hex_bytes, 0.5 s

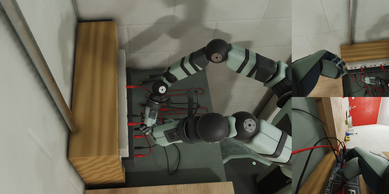R -24 1218 537, -54 82 -20, 9 -18 -98, 0, tips 15 32 90, 16 44 91, 6 37 55, -8 34 50. L 37 775 357, -8 79 60, 90 -20 39, 9, tips 13 -29 105, 18 -50 105, 3 -50 105, -10 -51 102. Base. Camera 1363, -1 87 50, 100 1 0

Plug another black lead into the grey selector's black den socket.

7BD7FF826800800800FFF8108457BF80D7CA7BF80180E7E380080D7E47FD7FE803800800800E3C800800800800800800800800800800800800800800800
